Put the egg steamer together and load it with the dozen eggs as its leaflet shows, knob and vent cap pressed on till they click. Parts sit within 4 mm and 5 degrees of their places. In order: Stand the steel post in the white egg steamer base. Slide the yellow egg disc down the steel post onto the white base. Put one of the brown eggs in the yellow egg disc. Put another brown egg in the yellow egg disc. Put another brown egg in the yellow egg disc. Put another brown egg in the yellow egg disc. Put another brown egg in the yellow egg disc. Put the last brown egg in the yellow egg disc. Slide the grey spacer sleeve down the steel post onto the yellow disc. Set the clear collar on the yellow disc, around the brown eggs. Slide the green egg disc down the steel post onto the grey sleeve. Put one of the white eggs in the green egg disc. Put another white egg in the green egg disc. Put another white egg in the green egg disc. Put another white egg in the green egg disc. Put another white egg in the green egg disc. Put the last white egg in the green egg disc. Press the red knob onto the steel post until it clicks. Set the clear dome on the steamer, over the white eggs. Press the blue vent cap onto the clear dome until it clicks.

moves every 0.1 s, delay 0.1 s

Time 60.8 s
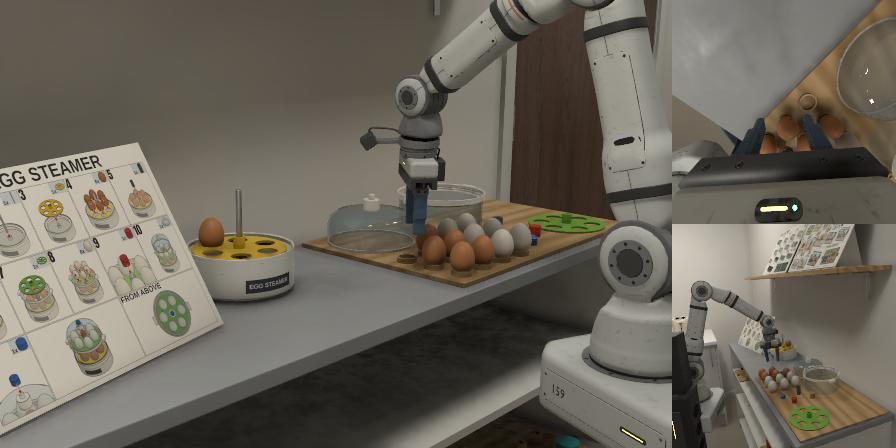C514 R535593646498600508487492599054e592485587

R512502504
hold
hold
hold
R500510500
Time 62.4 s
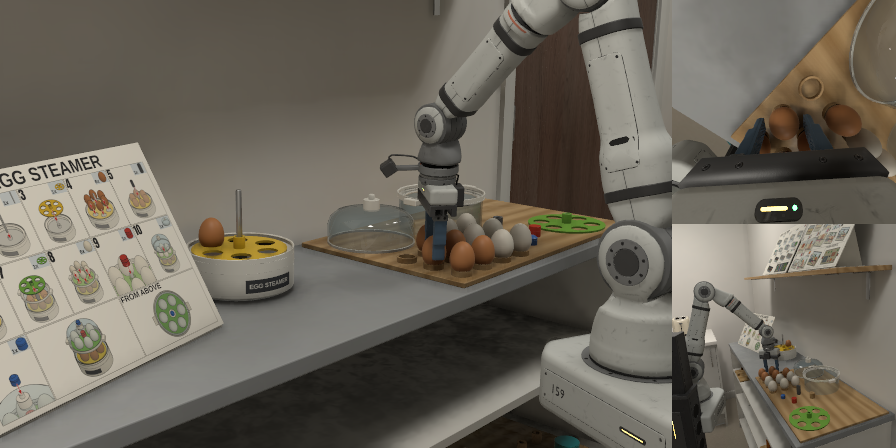C514 R541604648499600508488492599054e590487591

R500500500500500500495
hold
R500500500500500500495
hold
hold
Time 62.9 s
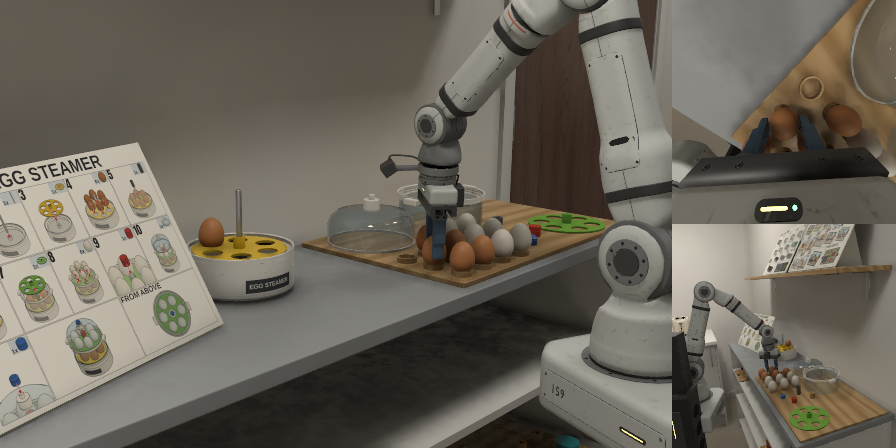C514 R541604648499600508488492599043e590487591

hold
R500493500500500500495
R498481499
R489474495
R474475489
R460481483500499500500
R451486479
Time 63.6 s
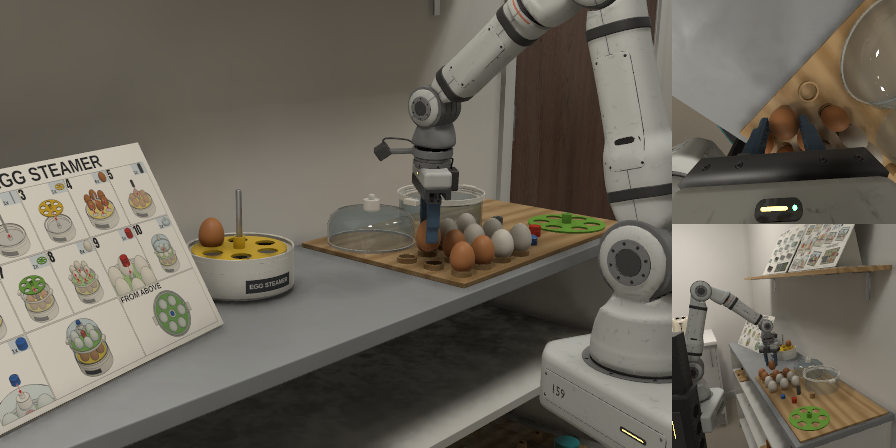C514 R537596646499600508488491599042e592486588

R448490477500499500500
R447492476500499500500
R447493476
R447493476499499501500
R447493477499498501500
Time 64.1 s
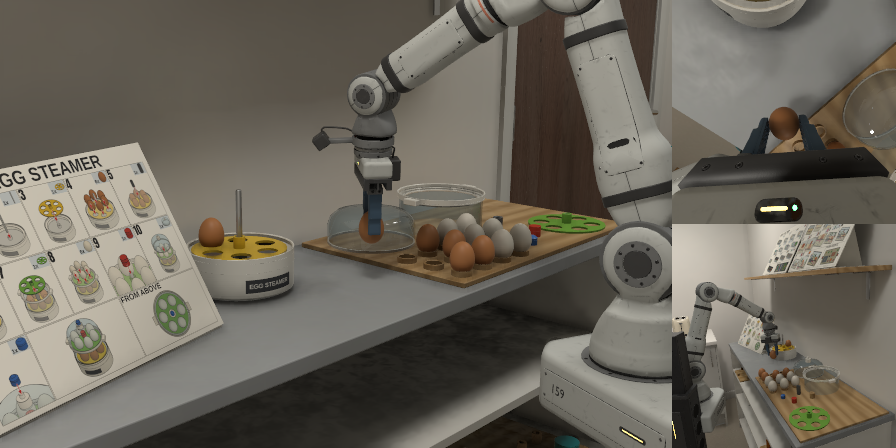C514 R511590634499600509486491599042e581488587

R447493477
R447494477
R447496477500499500500
R446498477500498500500
R446500478
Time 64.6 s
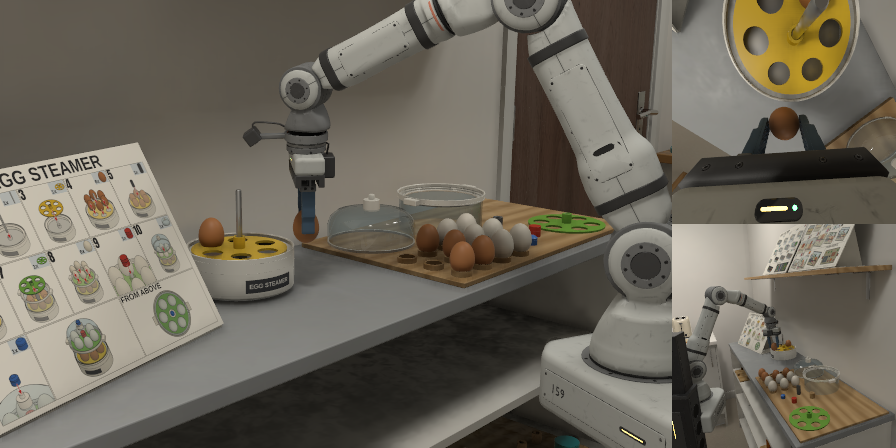C514 R483586622499600509484491598042e565495587

R451501481500499501500
R460502485
R474501491
R489500496
hold
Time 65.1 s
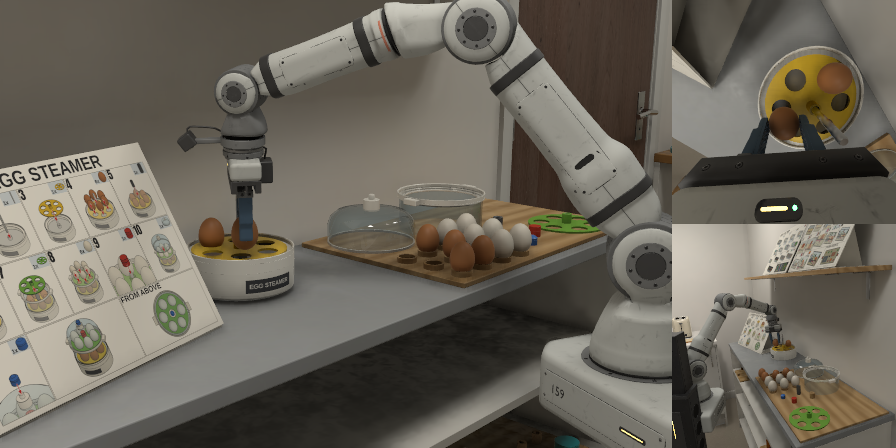C514 R461587613499600509482491598042e548505586

hold
hold
R500506501
R500512501
R499514500
